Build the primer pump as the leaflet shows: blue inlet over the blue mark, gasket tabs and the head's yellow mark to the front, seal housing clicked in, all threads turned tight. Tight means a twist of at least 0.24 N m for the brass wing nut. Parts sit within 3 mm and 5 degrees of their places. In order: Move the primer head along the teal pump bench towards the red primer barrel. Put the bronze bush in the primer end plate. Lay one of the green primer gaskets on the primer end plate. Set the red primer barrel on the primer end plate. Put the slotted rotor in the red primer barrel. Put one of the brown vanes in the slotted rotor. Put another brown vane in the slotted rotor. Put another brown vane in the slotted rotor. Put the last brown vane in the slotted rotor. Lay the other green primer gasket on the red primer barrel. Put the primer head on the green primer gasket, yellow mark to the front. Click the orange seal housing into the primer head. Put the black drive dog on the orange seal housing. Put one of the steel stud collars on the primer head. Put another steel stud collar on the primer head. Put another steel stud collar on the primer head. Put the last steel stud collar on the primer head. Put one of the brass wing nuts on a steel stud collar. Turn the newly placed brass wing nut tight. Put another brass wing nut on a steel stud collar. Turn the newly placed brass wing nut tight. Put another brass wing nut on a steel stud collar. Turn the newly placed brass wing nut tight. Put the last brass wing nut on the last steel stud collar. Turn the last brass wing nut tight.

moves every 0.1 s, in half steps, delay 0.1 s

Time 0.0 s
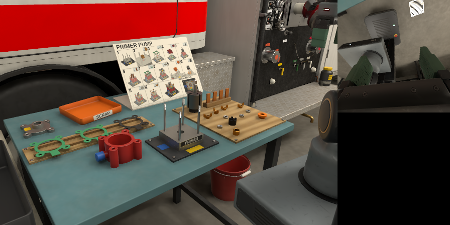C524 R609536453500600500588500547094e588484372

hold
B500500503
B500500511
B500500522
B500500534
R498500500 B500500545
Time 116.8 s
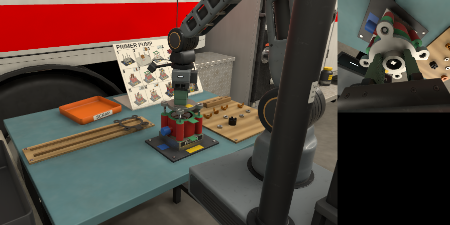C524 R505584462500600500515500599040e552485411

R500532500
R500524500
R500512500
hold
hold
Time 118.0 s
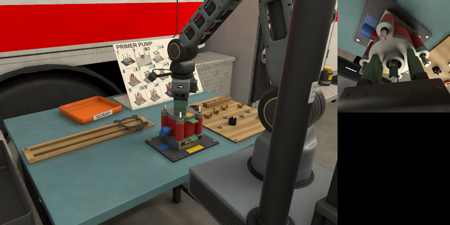C524 R505591462500600500515500599050e549487415

R500474500
R500456500
R502444500
R517450509
R544468525
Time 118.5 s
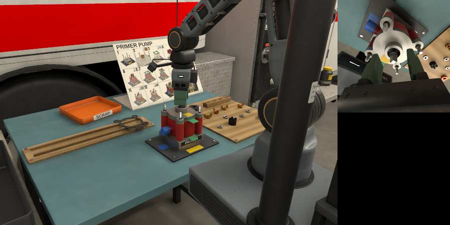C524 R505582462500600500515500599050e552485411

R569492539
R584516546
R586530549
R588536551
R588538549
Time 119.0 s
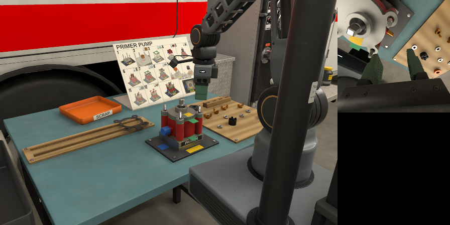C524 R524583473499600499515501599050e557485411

R588540549
R588540549
R588540549
R588538549
R588538549
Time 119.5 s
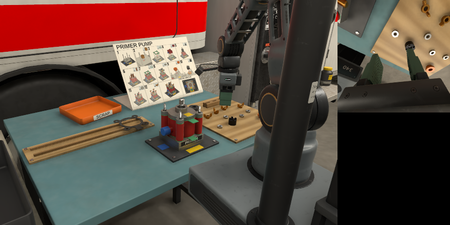C524 R547593486499600499515501599050e559487422

R588540549
R588540549
R588540549
R588538549
R588538549
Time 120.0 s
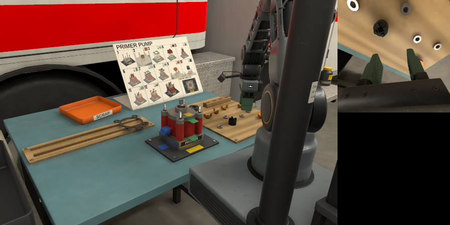C524 R570603498499600499515501599050e566493436

R586538547
R574534542
R557526532
R534516519
R515508509
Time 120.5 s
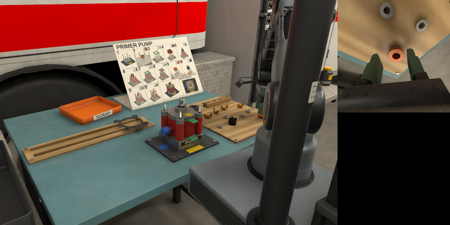C524 R589611508499600499515501599050e575502448

hold
hold
hold
R498508500
R498516500
R498520500
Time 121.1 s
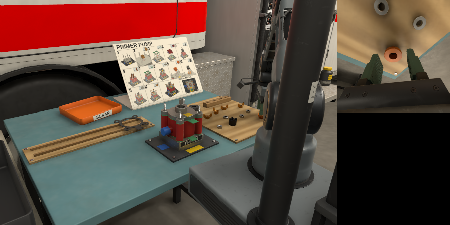C524 R590613509500600500515501599050e576504450

R498518500
R498512500
hold
R500500502502500500500
hold
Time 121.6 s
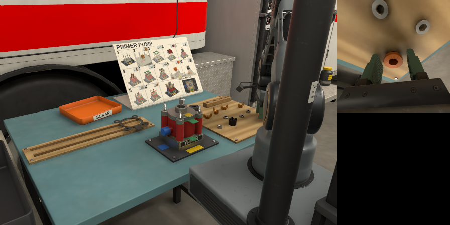C524 R589616509500600500515500599050e576506452

hold
R500500500500500500460
R500500498500500500460
R500500498500500500460
hold
R500500500500500500460
R500500500500500500465
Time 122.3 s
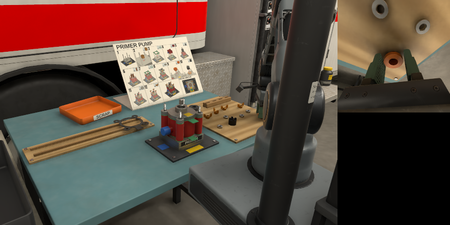C524 R589616509500600500515500599036e576505451

R500498500
R500496500
R498490498
R481474489
R458460479
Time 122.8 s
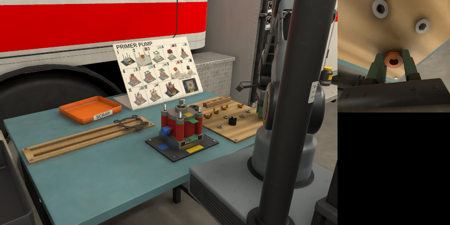C524 R589615509500600500515500599034e576505451

R435454465
R420456454
R412458451
R410460451498500500500
R408460449
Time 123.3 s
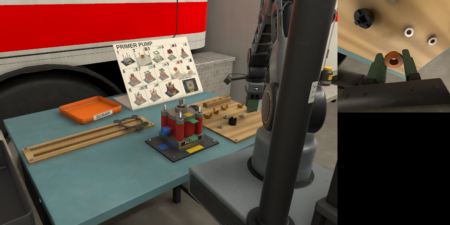C524 R572604500500600501515499599034e567495439

R408458449
R408458449
R410460449
R410460449
R410458451
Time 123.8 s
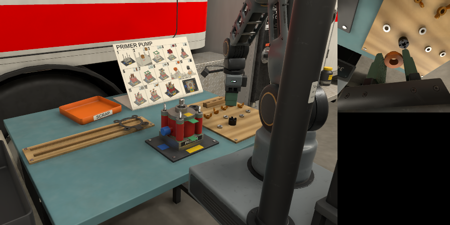C524 R549593486501600500515499599034e559488424

R408458449
R408460449
R410460449
R408460451
R408466449
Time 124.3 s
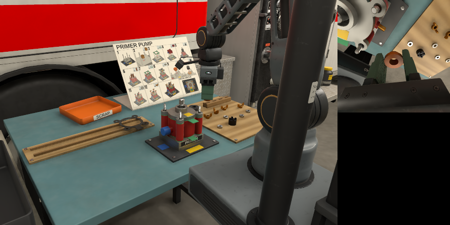C524 R525583473501600501515499599034e557485411

R412472453
R431482461
R450490474
R475498486
hold
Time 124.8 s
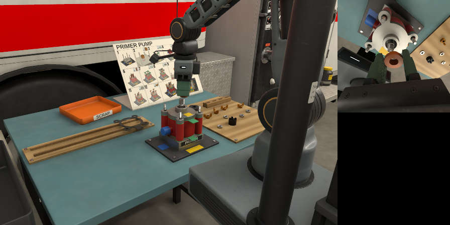C524 R506577462501600500515499599034e555484408

R498500500
hold
hold
R502504502
R502512502
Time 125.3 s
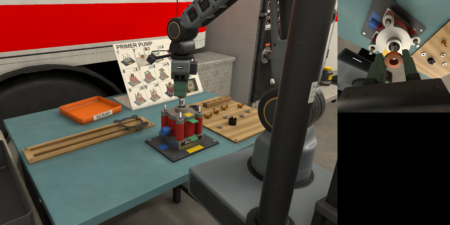C524 R504577462500600500515500599034e554484408

R502526502
R500536500
R500534500
R500528500
R500524500
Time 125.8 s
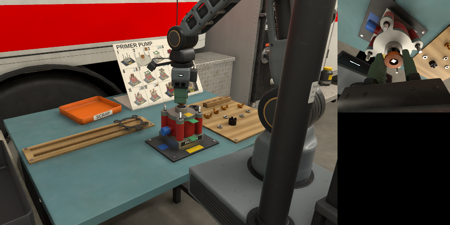C524 R505583462500600500515500599034e552485411

R500522500
R500512500
hold
hold
R500500500500500500510
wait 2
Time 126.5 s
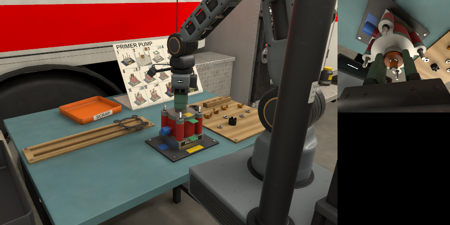C524 R505587462500600500515500599034e550486413

hold
hold
hold
hold
R502492500
R502484500
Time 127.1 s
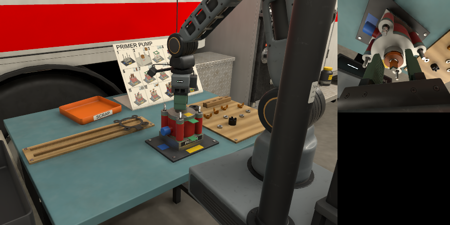C524 R505587462500600500515500599044e550486413

R500486500
hold
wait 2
R502500500500500500476
hold
hold
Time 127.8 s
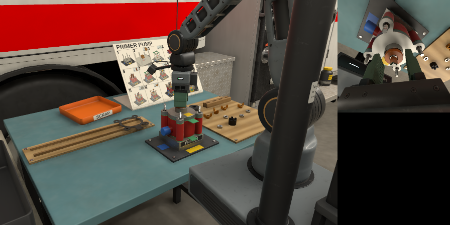C524 R505585462500600500515500599044e551485412

hold
hold
hold
hold
R500504500
R500508500
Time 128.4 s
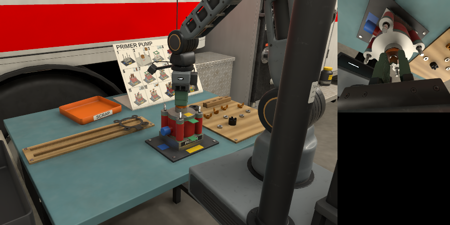C524 R505585462500600500515500599020e551485411

R500516500
R500524502
R500532502
R500538502498500500500
R500538502
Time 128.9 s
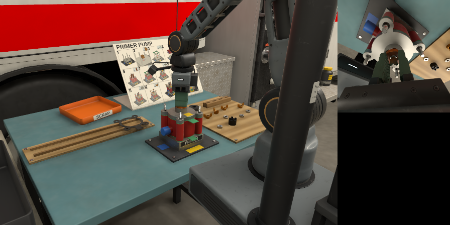C524 R505586462500600501515499599020e551485412

hold
R500528502
R500516500
R500506500
R500498500
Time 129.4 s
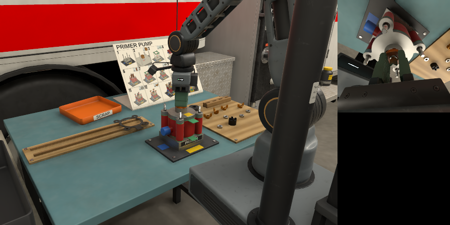C524 R505586462500600500515500599020e551486412

R500496502
hold
R500498500
hold
R500500500500500500524
hold
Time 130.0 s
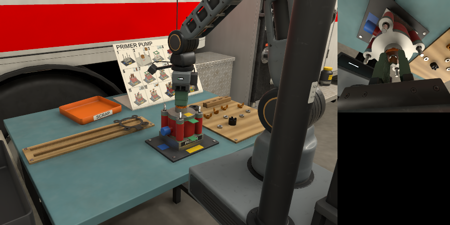C524 R505585462500600500515500599020e551485412

hold
hold
hold
hold
hold
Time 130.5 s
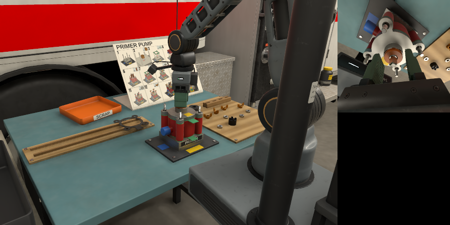C524 R505585462500600500515500599044e551485412

R500508500
R500514500
hold
R500504500
hold
hold
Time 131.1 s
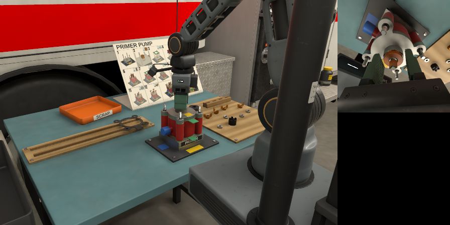C524 R505587462500600500515500599044e551486413

R500500500500500500460
R500500500500500500460
R500500500500500500460
hold
R500500500500500500461
hold
R500498500
R500494500
hold
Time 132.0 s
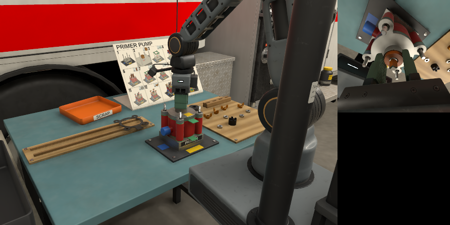C524 R505587462500600500515500599034e550486413

R500494500
hold
hold
hold
R500502500
R500504500
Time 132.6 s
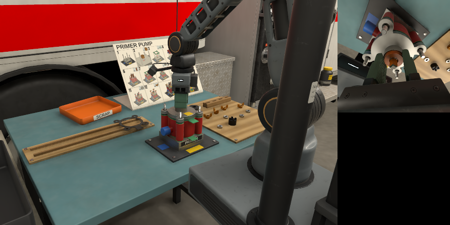C524 R505586462500600500515500599034e551486412

R500504500
hold
hold
R500500500500500500510
hold
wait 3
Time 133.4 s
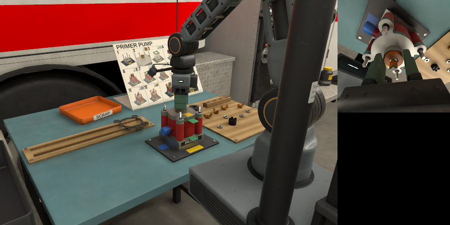C524 R505587462500600500515500599042e550486413

hold
R500496500
R500486500
R500474500
R500464500
R517466509
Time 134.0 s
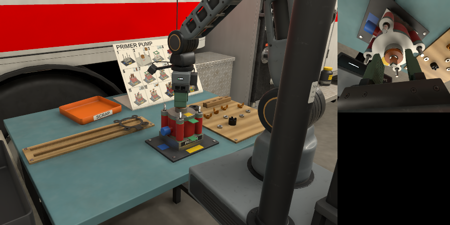C524 R505584462500600500515500599044e552485411

R542476527
R566496543500502500500
R578522550500504500500
R582542550
R580552550500504498500
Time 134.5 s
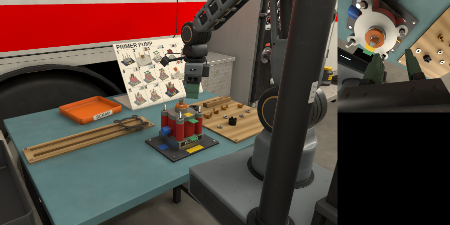C524 R517581470499600500516500599044e556485411

R578556550
R578558548502502498500
R578558548502504500500
R578556548
R578556550
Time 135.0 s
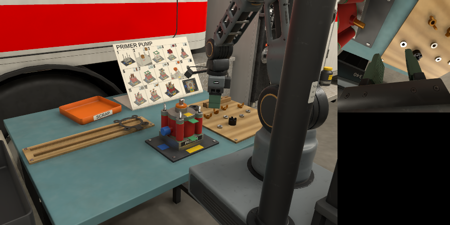C524 R537595482500600499519501598044e556488423

R576556548502502498500
R565548539502504498500
R547536530
R527522518
R513510507
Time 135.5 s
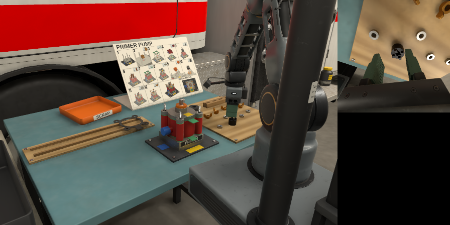C524 R555608493500600500521500598044e560494438

hold
hold
hold
R498514500
R498528500
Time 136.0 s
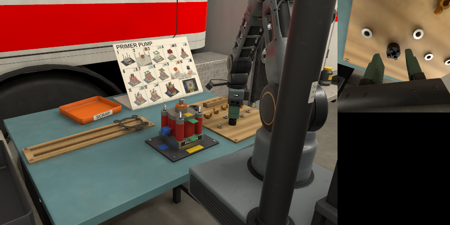C524 R556609494500600500521500598044e561495439

R500534500
R500530500500502500500
R500518500
hold
hold
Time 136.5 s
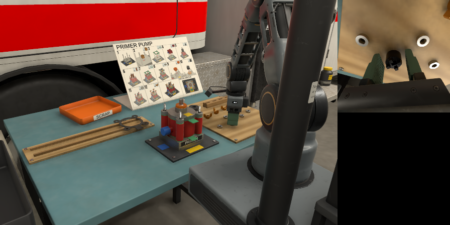C524 R556616494500600500522500598044e560498444

hold
R500500500500500500460
R500500500500500500460
R500500500500500500460
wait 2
R500500500500500500465
hold
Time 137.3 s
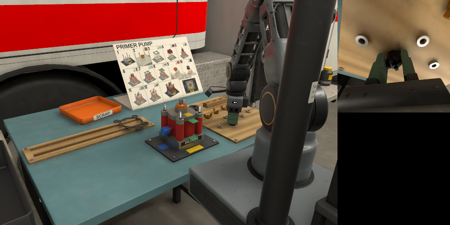C524 R556616494500600500522500598029e560498444

hold
R500498500
R500494500
R492480495500496500500
R475458484500492500500
R453442470500486500500
R435434459500478500500
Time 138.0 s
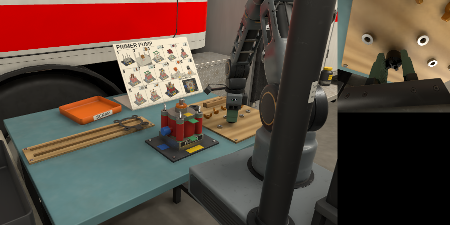C524 R554612493500600500520500598029e559495440

R422434452498474500500
R418436450498474500500
R418436448498474502500
R418434448500472502500
R418436448500472500500
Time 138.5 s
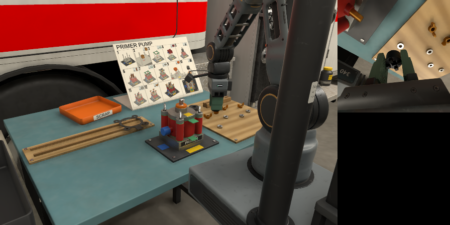C524 R535595481500600500498500600029e555487422

R418436448498472500500
R418440450498474500500
R416444448498472502500
R424458454498476502500
R441474465500482500500
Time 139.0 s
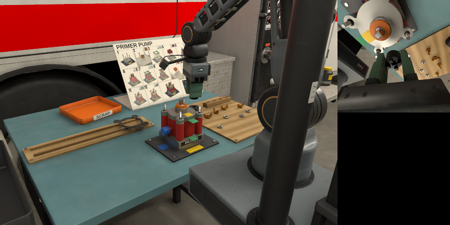C524 R513579467500600500474500596029e556484409

R464488479500488500500
R485496491
hold
hold
R498510500
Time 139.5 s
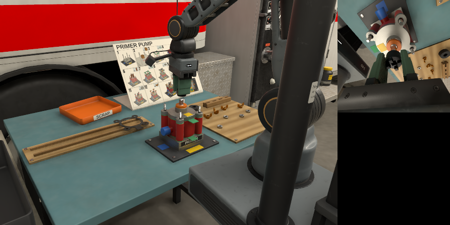C524 R505575462500600500465500594029e555484408

R498518500
R498518500
R500514500
R500514500
R500516500
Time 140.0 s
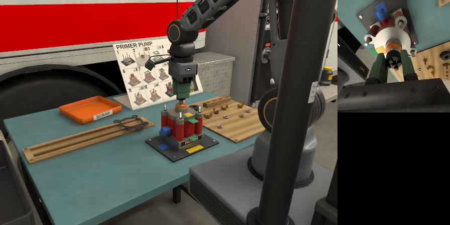C524 R505579462500600500465500594029e554485409

R500520500
R500518500
R500512500
hold
hold
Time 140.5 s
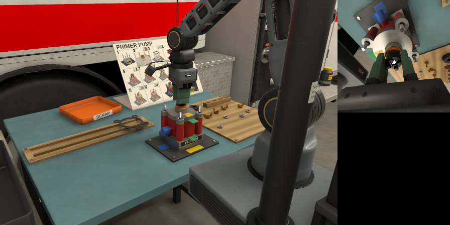C524 R505583462500600500465500594029e552485411

R500500500500500500510
hold
hold
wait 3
R500498500
R500480500
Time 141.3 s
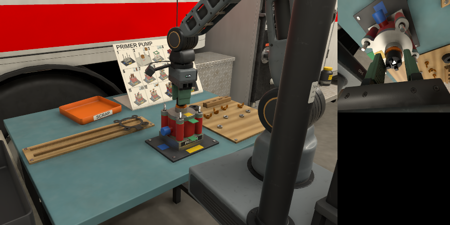C524 R505583462500600500465500594039e552485411

R506462504500502500500
R532466520500512500500
R557488536500522500500
R572524547498526500500
R574552548500528500500
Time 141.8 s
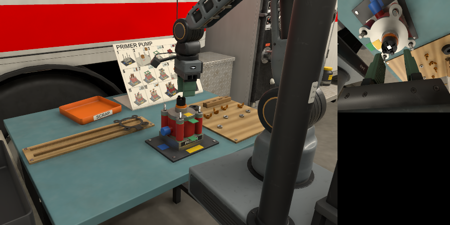C524 R511578466500600500472500596039e556484409

R570572545500528500500
R567580541500526500500
R565584541500524498500
R565586541502524498500
R561584539502524500500
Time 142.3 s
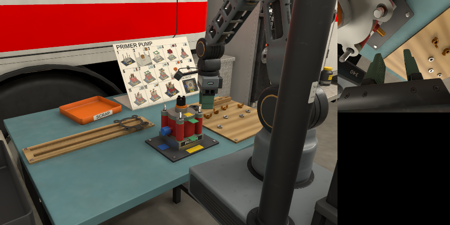C524 R529595477499600499496501600039e554487421

R559580535502522500500
R549564530500518498500
R532544522500512498500
R515522511502506500500
hold
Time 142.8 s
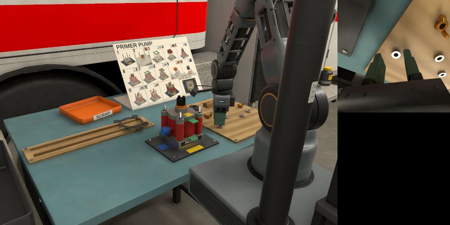C524 R542613485500600499514501599039e554495437

R502500500
hold
R500502500500500500493
R500508500
R500516500
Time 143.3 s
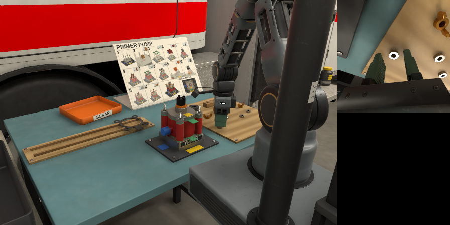C524 R543614486500600500514500599039e554495438

R500520500
R500520500
R500512500
hold
hold
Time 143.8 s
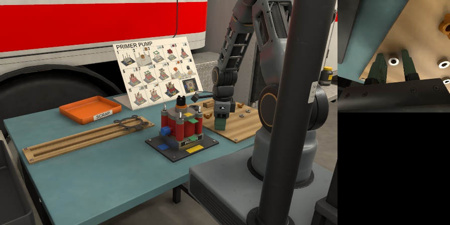C524 R543618486500600500514500599032e553497441

hold
hold
R500500500500500500468
hold
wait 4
R500498500
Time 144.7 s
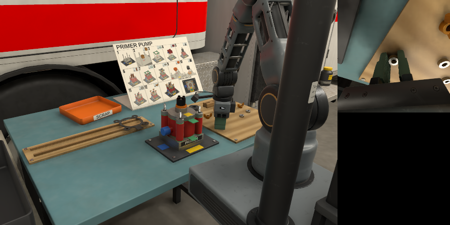C524 R543618486500600500514500599018e553497441

R500494500
R494480498
R484460495
R467440491
R451428484
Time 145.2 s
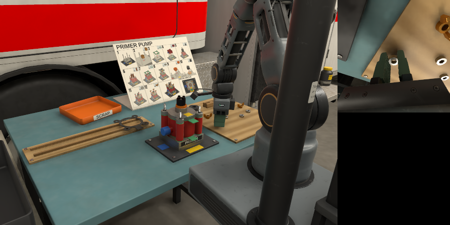C524 R541614486500600500514500599018e554495438

R440424483
R436422481
R436422481
R434424481498502500500
R430434479
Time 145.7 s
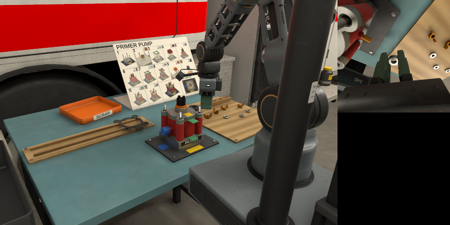C524 R526594481500600500514500599018e553488423

R426448478
R432468479
R447486484
R467498491
R486502495
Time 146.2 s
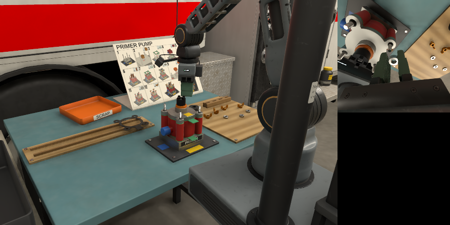C524 R509582476500600500515500599018e550487418

hold
hold
hold
R500508500
R500514500
R500516500
